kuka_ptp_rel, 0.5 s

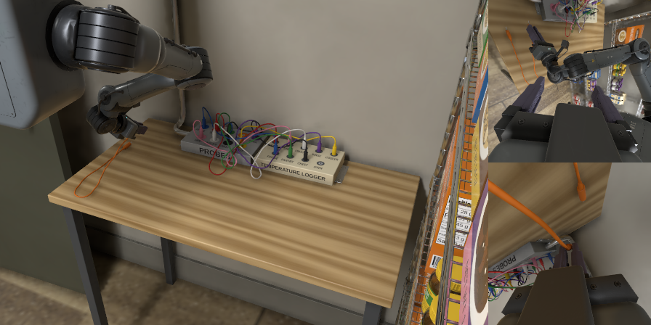R joints 64 5 -114 89 -34 -81 -10, 487 44 90, 83 -1 -56, 22 93 30, 11. L joints 37 63 -23 136 -74 18 138, 351 145 373, 3 -73 -68, -32 -65 69, 94. Torso joints 568. Base. Camera -647 -811 844, 77 33 -54, 39 -92 0

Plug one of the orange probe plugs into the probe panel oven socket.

R: PTP_REL {A1 -18.04, A2 18.61, A3 40.43, A4 17.69, A5 -0.67, A6 -0.01, A7 5.19}
R: GRIP(0.0)
L: PTP_REL {A1 0.04, A2 -0.02, A3 -0.03, A4 -0.05, A5 -0.02, A6 -0.01, A7 -0.04}
